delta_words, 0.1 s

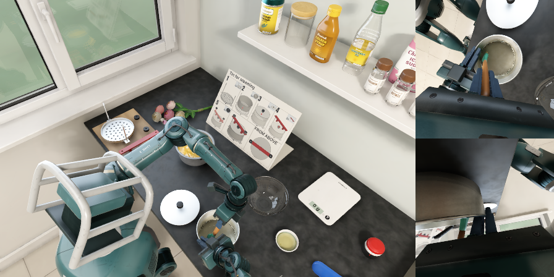R -13 1031 428, -52 60 60, -76 -1 -65, 5. L 53 933 450, -27 96 -9, 63 25 73, 13. Base. Camera 1091, 1 75 67, 100 -1 0

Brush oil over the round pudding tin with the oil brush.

R away 1 tipaway 0 close 5 L left 7 down 8 away 13 tipnear 4 ccw 1 close 13 B500500500
